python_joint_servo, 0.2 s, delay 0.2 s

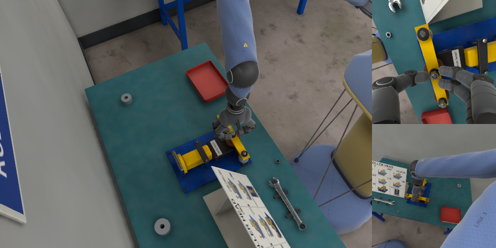R joints 119 30 -132 125 -55 7 -168, 620 -153 120, 0 0 -100, 97 -25 0, 18, tips 0 -22 158, 15 19 160, -15 20 160. Torso joints 750. Base. Camera 909 352 1182, -11 -50 -86, -93 35 -8
arm.servo_j([2.083, 0.526, -2.305, 2.173, -0.961, 0.117, -2.936])
arm.gripper.move(0.018)
arm.move_thumb(0.000, -0.022, 0.158)
arm.move_index(0.015, 0.019, 0.160)
arm.move_middle(-0.015, 0.020, 0.160)
torso.move(0.750)
base.move(0.000, 0.000, 0.000)

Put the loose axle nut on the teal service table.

arm.servo_j([2.050, 0.548, -2.259, 2.168, -1.006, 0.110, -2.345])
arm.gripper.move(0.017)
arm.move_thumb(0.000, -0.020, 0.158)
arm.move_middle(-0.015, 0.019, 0.160)
